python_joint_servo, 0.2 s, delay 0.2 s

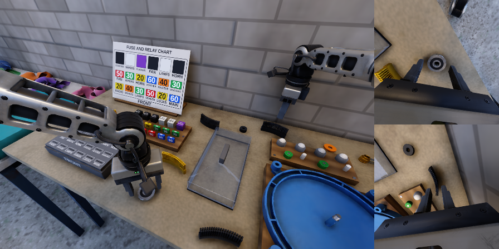R joints 102 49 -119 49 -70 80 -46, 541 -470 100, 0 0 -100, 68 -74 0, 24. L joints 110 14 -128 107 -78 54 -93, 380 49 32, 0 0 -100, -8 100 0, 64. Torso joints 412. Base. Camera 125 -17 447, 76 -16 -63, -20 -98 0
right.servo_j([1.781, 0.848, -2.083, 0.849, -1.227, 1.404, -0.807])
right.gripper.move(0.024)
left.servo_j([1.926, 0.247, -2.231, 1.871, -1.357, 0.950, -1.626])
left.gripper.move(0.064)
torso.move(0.412)
base.move(0.000, 0.000, 0.000)

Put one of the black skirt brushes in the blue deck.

right.servo_j([1.785, 0.849, -2.084, 0.854, -1.229, 1.404, -0.804])
left.servo_j([1.893, 0.233, -2.258, 1.857, -1.394, 0.916, -1.610])
